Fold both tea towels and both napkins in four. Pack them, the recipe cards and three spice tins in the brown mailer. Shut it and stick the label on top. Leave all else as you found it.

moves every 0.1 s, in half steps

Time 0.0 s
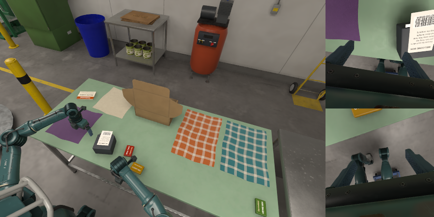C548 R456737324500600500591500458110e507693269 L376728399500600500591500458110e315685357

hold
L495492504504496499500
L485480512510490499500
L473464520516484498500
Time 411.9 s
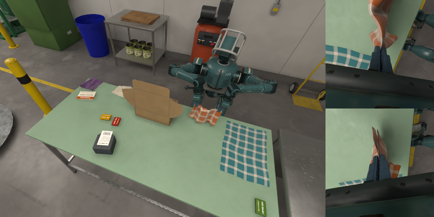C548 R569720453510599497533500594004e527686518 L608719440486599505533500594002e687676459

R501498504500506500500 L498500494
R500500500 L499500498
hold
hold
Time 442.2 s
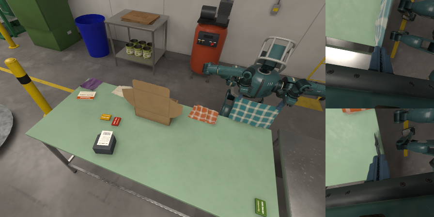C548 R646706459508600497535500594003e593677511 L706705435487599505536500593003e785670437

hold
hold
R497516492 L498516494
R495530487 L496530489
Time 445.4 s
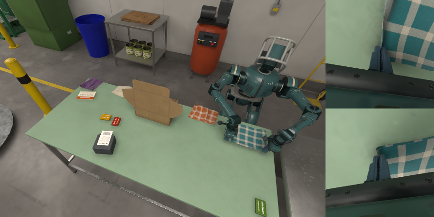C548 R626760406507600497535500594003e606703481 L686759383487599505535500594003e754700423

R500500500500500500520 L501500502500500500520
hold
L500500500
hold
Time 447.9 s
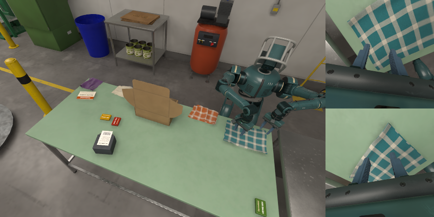C548 R637733404503600497448503585045e616690477 L685733409486598488449503586045e766677430

R534496499504466505500 L498496573504464501500e498468518
R534496499501468504500 L497498571503468501500e495470517
R530498500501472502500 L498498566503470501500
R523498500501478502500 L498498554503476501500
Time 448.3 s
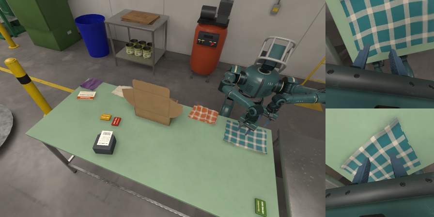C548 R644732404500600499429501571045e620690475 L684732424488598487430501571045e765670433

R518500498501484502500 L499500539503484501500
R510500499500490500500 L499500522501492502500
hold
hold
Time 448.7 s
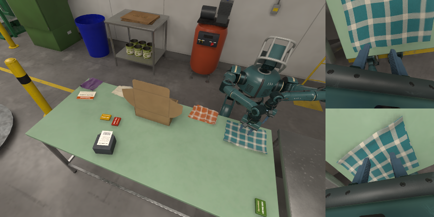C548 R646732404500600500424500565045e622690474 L684732429488598486424500565045e764669434

hold
R511508490502492499511 L493506509500492500518
R524516479504484499500 L481514519496482501500
R536530470506474498500 L473528524494474502500
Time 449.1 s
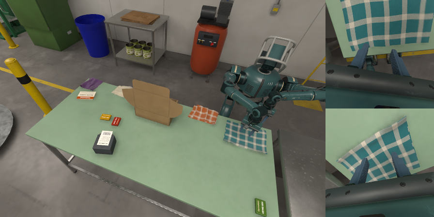C548 R648734402501600501420500561056e625691472 L682734431489598485421500561054e762668435

R539540465508468497500 L469542526493468505500
R536552468507464495500 L469554521491464505500e446490515
R530560477507466495500 L474562516491466505500e445496513
R518570485503476497500 L479572507495476504500e450512503
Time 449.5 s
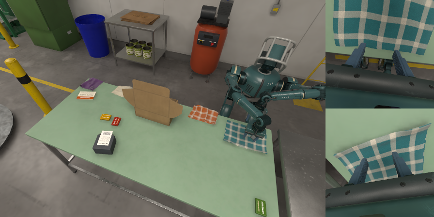C548 R656744396503600507408500540056e639697465 L676744435491597477409501540063e751667437

R513576489502488499500 L483582500e457526492
R506566494 L488574496
R503548497 L492552496
R500524500 L497526497
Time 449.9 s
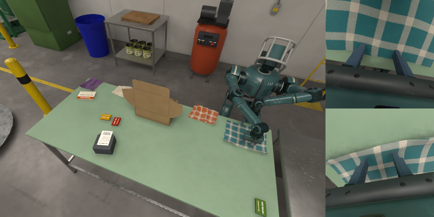C548 R658757395503600509406499535056e642704464 L673758435491597476407500536063e744672435

hold
hold
hold
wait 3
L498498501
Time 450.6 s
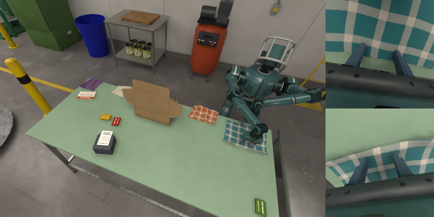C548 R658758395503600508406500535056e641705464 L673760435491597476407500536063e743672435

hold
hold
hold
R500502500 L500502500
R500506500 L500506500
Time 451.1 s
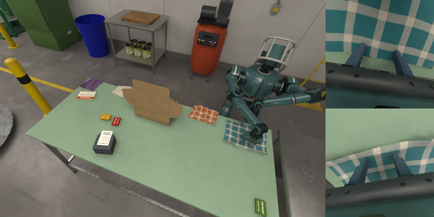C548 R658758395503600508406500535056e641705464 L673759435491597476407500536063e743672435

R500510500 L499508498
R500510500 L499508498
R500508500 L499508498
R501508502 L499510498
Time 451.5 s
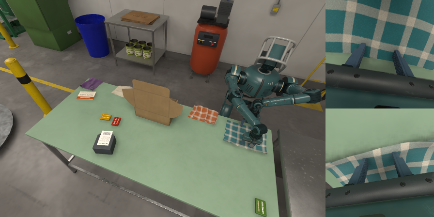C548 R658760395503600508406500535056e641706464 L672760435491597476407500536063e743673435

R500510500
R500512500 L501510497
R500510500
R498510501
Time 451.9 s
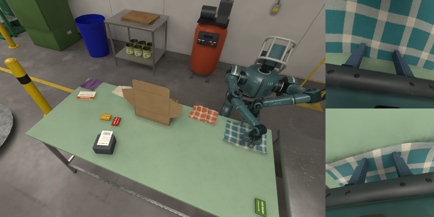C548 R658762395503600508406500535056e640707464 L672761434490597476407500536063e743673435

R498510501 L501508497
R500512500
R500508500
R500508500
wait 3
R500510500 L501510497
hold
hold
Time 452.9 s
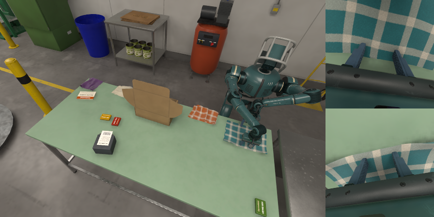C548 R658763395502600508406499535056e640707464 L672760434490597476407500536063e743673435

hold
hold
hold
R500512500503500501500
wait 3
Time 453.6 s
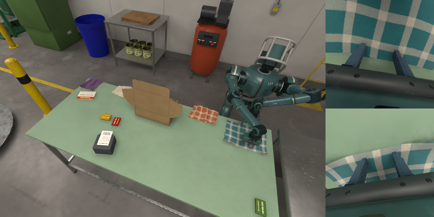C548 R658763395502600508406499535055e640707464 L672760434490597476407500536063e743673435

hold
R500512500502500499495 L501510497499498498492
hold
L501512497
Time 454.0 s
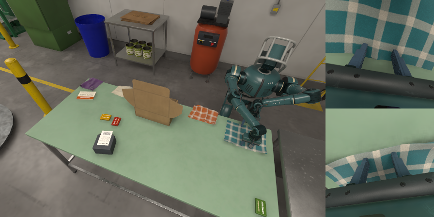C548 R658763395502600508406499535051e640707464 L672760434491596475407500536055e743673435

hold
R498512501501500502494 L501512497502500499494
L501510497
hold
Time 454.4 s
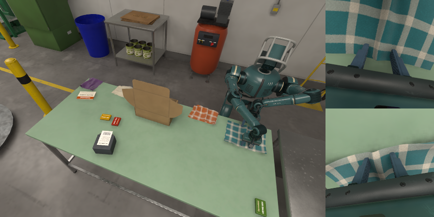C548 R658763395502600507406499535045e640707464 L672760434490597476407500536049e743673435

L502512499499500498500
R498514501502500499495 L502512499499500498494
hold
R498512501
hold
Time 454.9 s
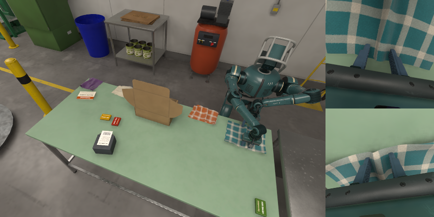C548 R658763395502600507406499535041e639707464 L672760434490596475407500536044e743673435

R498512501503500501493 L501512497502500499493
hold
L502510499
hold
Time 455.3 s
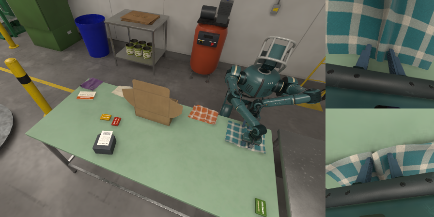C548 R658763395502600508406499535034e640707464 L672760434490597476407500536037e743673435

R500514500502500499495 L502512499499500498494
hold
R498512501
hold
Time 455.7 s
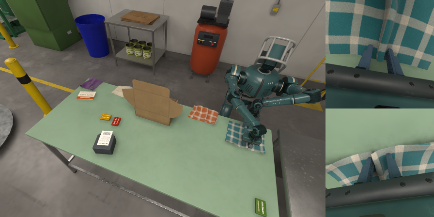C548 R658763395502600508406499535030e640707464 L672760434490596475407500536032e743673435

R498512501503500501493 L501512497502500499493
hold
L502512499
hold
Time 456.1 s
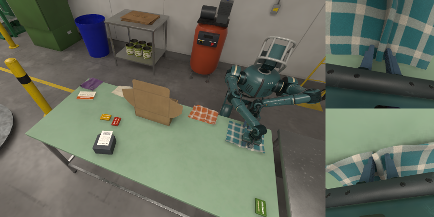C548 R658763395502600508406499535023e640707464 L672760434490596475407500536026e743673435

R501514502502500499495 L502512499501500497493
hold
R498512501
hold
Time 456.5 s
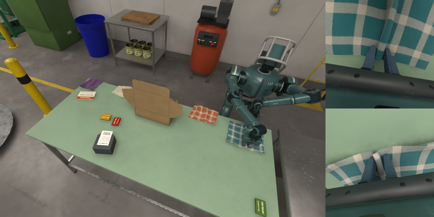C548 R658763395502600508406499535019e640707464 L672761434491597476407500536020e743673435

R501512502502500499494 L500512500500500500493
hold
R498514501
hold
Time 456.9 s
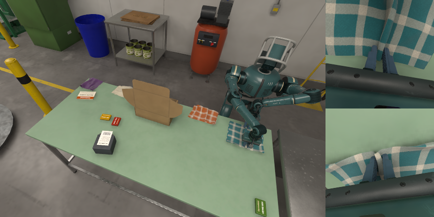C548 R658763395502600508406499535015e640707464 L672760434490596475407500536015e743673435

R498512501503500501493 L502512499502500499493
R498512501503500501493 L502512499502500499493
R498512501503500501494 L502512499501500497494
R498514501502500499494 L500512500501500497494
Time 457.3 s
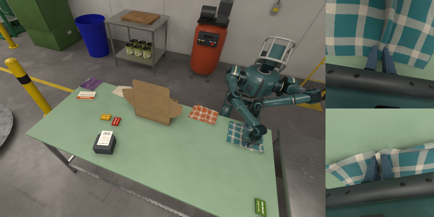C548 R658763395502600508406499535010e640707464 L672760434490596475407500536012e743673435

R496514501502500499495 L502512499502500499494
R496514501502500499495
R498514501503502501495
hold
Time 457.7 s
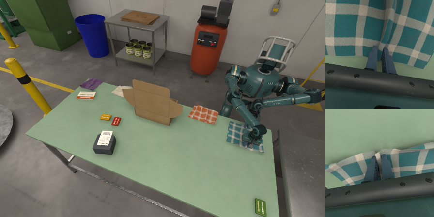C548 R658763395502600508406499535010e640707464 L672760434490596476407500536012e743674434

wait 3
R496512501
L500510500
R498510501
hold
hold
R498508501 L502508499
hold
hold
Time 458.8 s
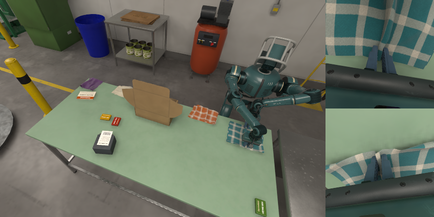C548 R658763395502600508406499535010e640707464 L672760434490597476407500536012e743674434

L500504500499500498510
L498500501499500498506
L494498502
L492500503502500499497
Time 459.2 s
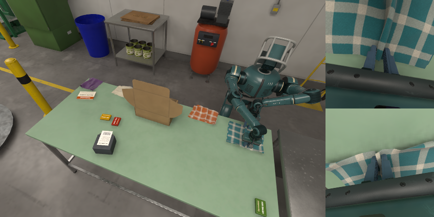C548 R658763395502600508406499535010e640707464 L672760434491597475407500536018e743673435

L494502502500500500491
L496502501
R498508501500500500500 L498500501500500500505
L500500500500500500494
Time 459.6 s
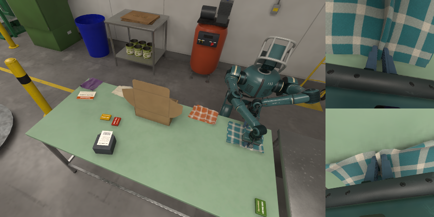C548 R658763395502600508406499535010e640707464 L671760435491597475407500536014e742674435

L500502500500500500493
L499502498500500500492
L499502498502498499494
L500500500502500499494
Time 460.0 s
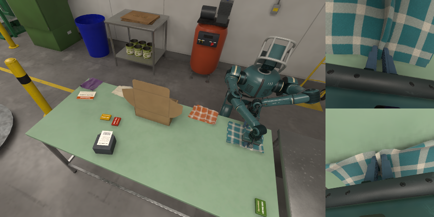C548 R658763395502600508406499535010e640707464 L671760435491597476407500536012e742674435

L500500500500500500494
hold
hold
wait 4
L499504498
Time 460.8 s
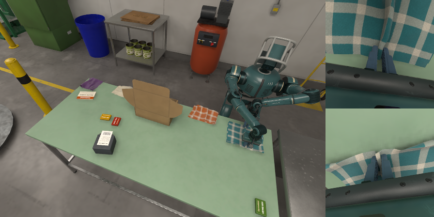C548 R658763395502600508406499535010e640707464 L671760435491597476407500536012e742674435

hold
hold
hold
L500502500500500500510
L500504500500500500509
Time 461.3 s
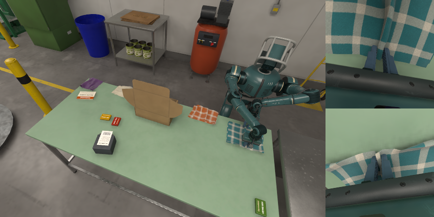C548 R658763395502600508406499535010e640707464 L671760435491597476407500536020e742674435

L500500500
L497498499
L492498501
L489500504
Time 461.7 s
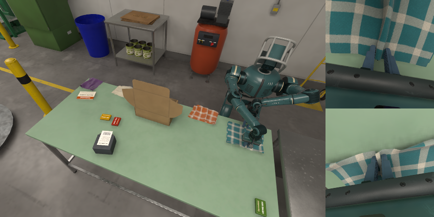C548 R658763395502600508406499535010e640707464 L670760435491597476407500536021e741674435

L491500503
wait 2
L500500500500500500490
L500500500500500500490
L500500500500500500490
hold
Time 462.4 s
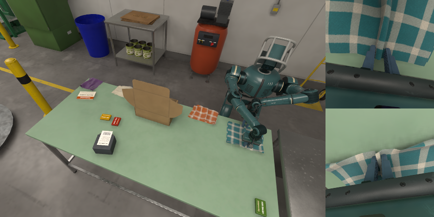C548 R658763395502600508406499535010e640707464 L670760436491597476407500536021e740674435

hold
L499502498500500500493
L499502498500500500493
L499500498500500500494
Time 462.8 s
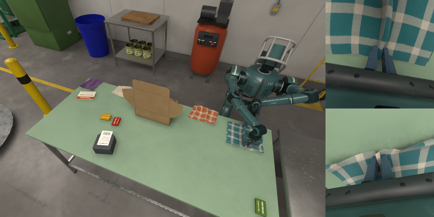C548 R658763395502600508406499535010e640707464 L670760435491597475407500536012e740674435

L500500500500500500494
L500500500500500500494
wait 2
L505500496502500499515
L511498494
hold
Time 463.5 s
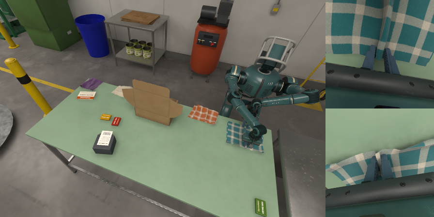C548 R658763395502600508406499535010e640707464 L671760435491597476407500536026e742674435

L504500499
L502506499
L502508499
hold
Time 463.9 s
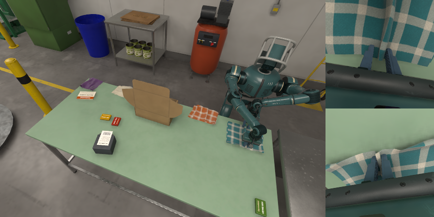C548 R658763395502600508406499535010e640707464 L671760435491597476407500536027e742674434

hold
hold
L499504498
L497506499
L499508498
L499510498
hold
hold
L499510498500500500500
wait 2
L499510498500500500493
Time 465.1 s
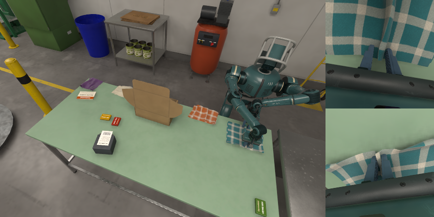C548 R658763395502600508406499535010e640707464 L671761435491597476407500536027e742674434

hold
hold
hold
L501510497502500499493
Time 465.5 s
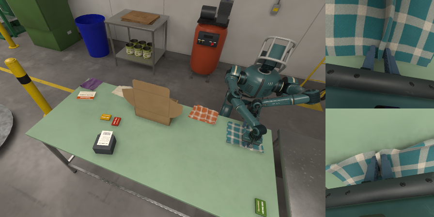C548 R658763395502600508406499535010e640707464 L671760435490597476407500536021e742674434

hold
hold
hold
L499512498499500498493
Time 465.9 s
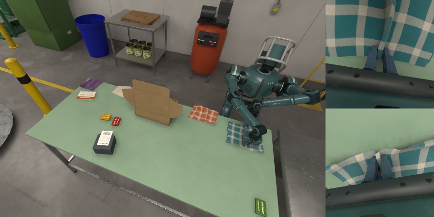C548 R658763395502600508406499535010e640707464 L671761435490597476407499536015e742675434

L499512498499500498493
L502510499
hold
hold
L504512499
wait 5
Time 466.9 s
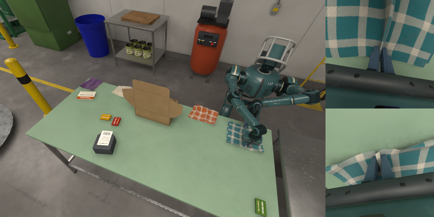C548 R658763395502600508406499535010e640707464 L671761435490596476407500536006e742675434

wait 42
R498506501 L501510497
R498504501 L501508497
R498502501 L504506499
R498498501 L504502499
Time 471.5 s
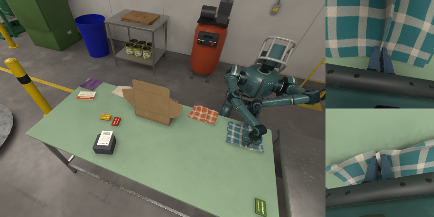C548 R658763395502600508406499535009e640707464 L671760435491597476407500536006e742675434

R498494501 L502498499
L499498498500498500495
L499498498
L500500500500500500500
hold
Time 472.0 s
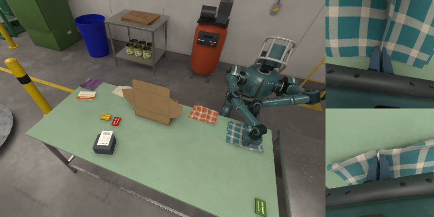C548 R658762395502600508406499535004e640706464 L671760434491597476407500535004e742674434

R500500500500500500490
hold
hold
hold
R500492500 L500490500
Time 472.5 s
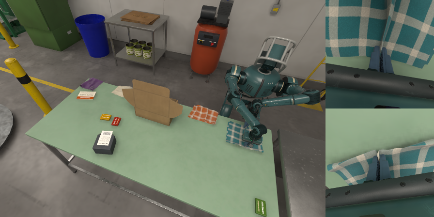C548 R658762395502600509406499535004e640706464 L671760434491597476407500536004e742674434

R500480500 L500480500
R502470499 L500470500
R502464499 L500466500
R500462500 L500462500
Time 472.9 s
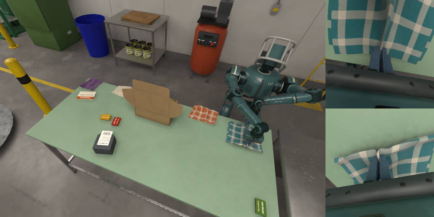C548 R658755395502600508406499535004e641704464 L671754434491597476407500536004e744672435

R500464500 L499462498
R500472500 L500472500
R500482500 L500482500
R500492500 L500492500
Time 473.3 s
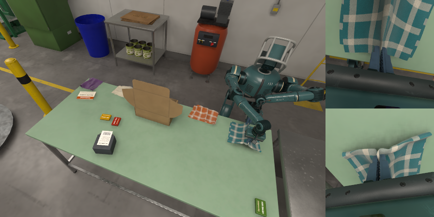C548 R658750395502600509406499535004e642701464 L671748434491597476407500536004e746670436

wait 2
R500500500
hold
R500496500 L500498500
R501482502500498500500 L501484502
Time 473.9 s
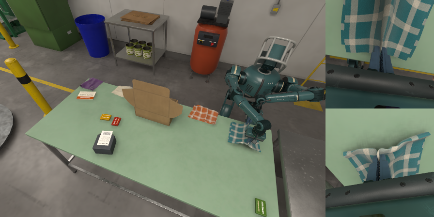C548 R658749395502600509406499535004e642701464 L671748434491597476407500536004e746670436

R502464506 L501464502500498500500e508480512
R504444511499496498500 L504444505500496500500
R505430513 L505430509
R504420518498502501500 L508420512500502500500
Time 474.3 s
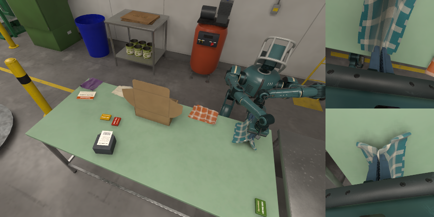C548 R658737397503600508406500533004e642695465 L672735436491597476406500534004e748666438

R503418520496506501500 L512420515500506500500
R499432522496512501500 L513436512500512500500e524476515
R495454521496520499500 L513456506497518499500
R491478518496526499500 L513476495497526499500
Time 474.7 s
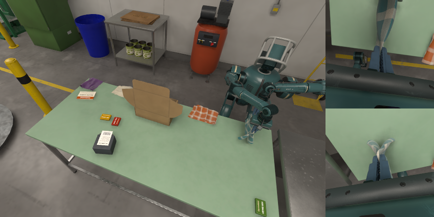C548 R658725401502600504410500543004e637688469 L675723438489596476410500544004e754661441

R486488515496532499500 L513490489497532499500
R484496514497536499500 L516496484497536499500
R480496516497536499500 L517496481496536499500
R476496517495536498500 L520496478496536499500
